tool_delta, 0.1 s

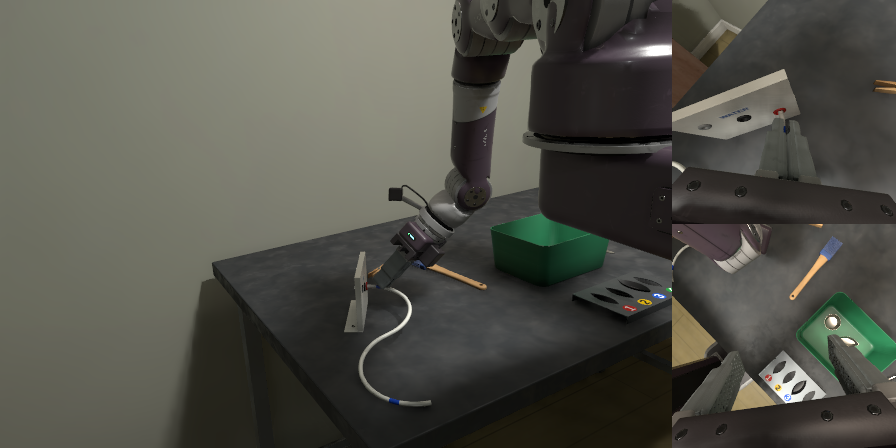R 379 153 858, -37 93 4, 13 1 99, 94. L 62 376 854, -65 75 11, 50 32 80, 5. Camera 430, -2 30 95, 100 7 0

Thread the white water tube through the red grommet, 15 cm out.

R500500500 L507500505507497492510
